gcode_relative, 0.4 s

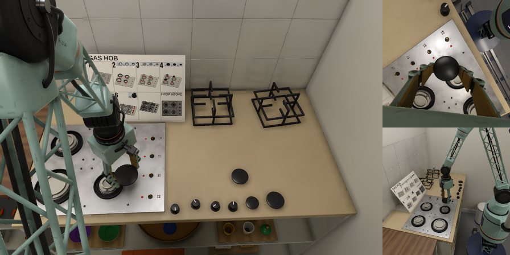R 536 -2 88, 1 -3 -100, -77 64 -2, 86. Camera 30 -201 1005, 61 -4 -79, -3 -100 3

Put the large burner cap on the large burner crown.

G91 G1 X-5.6 Y111.5 Z-0.3 A0.0 B0.0 C0.0 S82.2
